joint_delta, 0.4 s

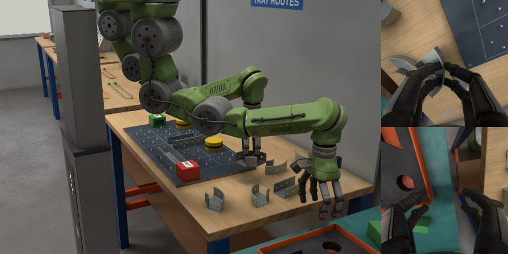R joints 51 2 61 41 133 130 0, 383 -569 905, 0 0 -100, 14 99 0, 69, tips 18 -43 146, 18 43 146, -18 43 146, -18 -43 147. L joints -53 29 13 70 120 148 56, 395 -218 920, 0 0 -100, 45 89 0, 0, tips 18 5 145, 18 -8 146, -18 -11 145, -18 3 144. Torso joints 748. Base. Camera -325 -1295 1475, 39 86 -34, 91 -42 -2

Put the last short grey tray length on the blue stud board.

R499495504503499502500501t500499500i500500500m500500500r500500500 L501497503503498503497500t500482489i500530482m500525487r500476485 B498503506
